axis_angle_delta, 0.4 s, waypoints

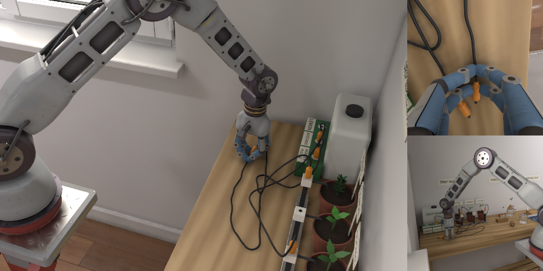R 683 -435 14, -2 -1 -100, 15 99 -1, 0, tips 18 -3 146, 18 5 146, -18 13 145, -18 -10 144. Base. Camera -199 -598 809, 73 25 -63, 33 -95 0

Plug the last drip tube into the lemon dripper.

position: -0.7 -0.1 2.6; rotation: -0.31 0.70 0.64 2.3; thumb: 0.0 4.1 -3.6; index: 0.0 -5.2 -5.4; middle: 0.0 -5.2 -4.7; ring: 0.0 5.0 -4.6
